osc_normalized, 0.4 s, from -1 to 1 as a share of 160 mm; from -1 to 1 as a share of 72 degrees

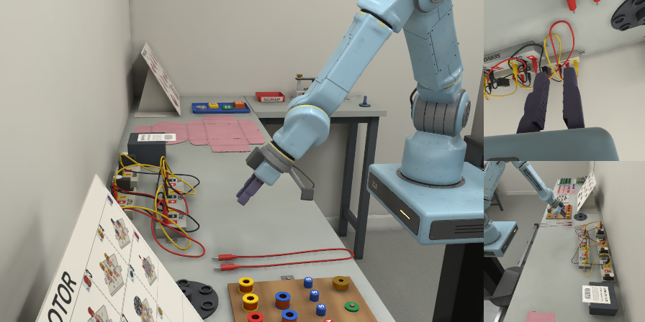R 576 224 124, 61 1 -79, 6 100 5, 18. Base. Camera 711 1104 511, -14 -93 -33, -99 14 2

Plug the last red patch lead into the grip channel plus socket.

[-0.057, 0.169, -0.344, -0.029, -0.005, 0.031, 0.51, 0.000, 0.000, 0.000]
